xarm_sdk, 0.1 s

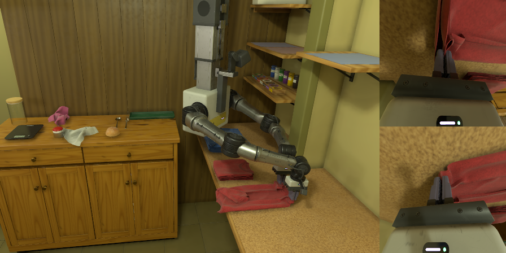R 679 -250 48, -5 -4 -100, -72 -69 7, 4. L 584 -153 48, -2 -7 -100, -73 -68 7, 3. Base. Camera 930 -1470 891, -54 75 -39, 81 59 2
right.set_servo_cartesian([679.2, -249.7, 48.4, 176.3, 0.0, -46.1])
right.set_gripper_position(35)
left.set_servo_cartesian([583.7, -153.0, 48.4, 176.2, -2.3, -46.6])
left.set_gripper_position(31)
base.move(0.0, 0.0, 0.0)

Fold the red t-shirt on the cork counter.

right.set_servo_cartesian([673.6, -256.7, 59.4, 178.1, -0.1, -46.1])
right.set_gripper_position(25)
left.set_servo_cartesian([578.0, -159.8, 58.4, 177.8, -3.1, -47.1])
left.set_gripper_position(19)
